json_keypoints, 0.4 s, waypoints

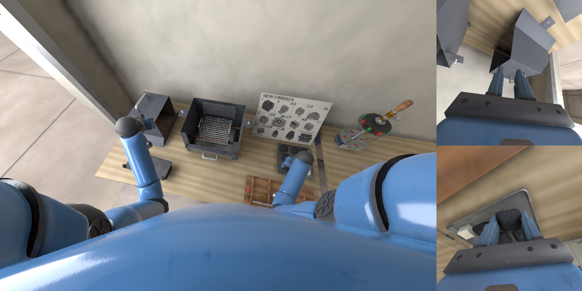R 380 -454 44, 15 -9 -98, 52 86 0, 48. L 555 316 316, 63 11 -77, -17 99 0, 26. Base. Camera 95 -4 905, 48 -3 -88, -6 -100 0
{"right": {"points": [361.2, -442.6, 162.3, 361.9, -482.9, 44.3, 397.1, -424.9, 44.2]}, "left": {"points": [479.0, 302.4, 408.2, 550.9, 338.1, 316.2, 558.8, 293.2, 316.2]}, "base": [0.0, 0.0, 0.000]}

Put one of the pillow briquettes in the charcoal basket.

{"right": {"points": [440.5, -412.4, 275.7, 469.5, -464.6, 166.8, 483.3, -402.5, 159.5]}, "left": {"points": [478.7, 302.7, 408.2, 550.7, 338.4, 316.2, 558.6, 293.5, 316.2]}, "base": [-0.1, 0.0, 0.000]}
